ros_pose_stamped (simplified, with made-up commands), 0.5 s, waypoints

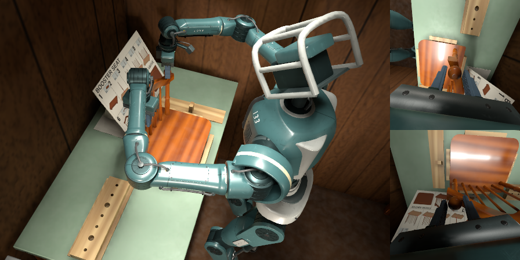R 538 -159 321, 0 0 -100, -45 90 0, 38. L 493 107 321, 0 -1 -100, 99 11 0, 37. Base. Camera 35 763 1302, 22 -57 -79, -89 -44 7
right_pose: {position: {x: 0.5385, y: -0.1586, z: 0.3210}, orientation: {x: -0.229, y: 0.973, z: 0.000, w: 0.002}}
right_gripper: {position: 0.0378}
left_pose: {position: {x: 0.4931, y: 0.1070, z: 0.3215}, orientation: {x: 0.667, y: 0.745, z: -0.002, w: 0.002}}
left_gripper: {position: 0.0375}
base: {forward: 0.0000, left: 0.0000, turn_left: 0.000}

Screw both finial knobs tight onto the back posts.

right_pose: {position: {x: 0.5385, y: -0.1586, z: 0.3210}, orientation: {x: -0.327, y: 0.945, z: -0.002, w: 0.004}}
right_gripper: {position: 0.0232}
left_pose: {position: {x: 0.4931, y: 0.1072, z: 0.3214}, orientation: {x: 0.587, y: 0.810, z: -0.002, w: 0.002}}
left_gripper: {position: 0.0231}
base: {forward: -0.0001, left: 0.0000, turn_left: 0.000}
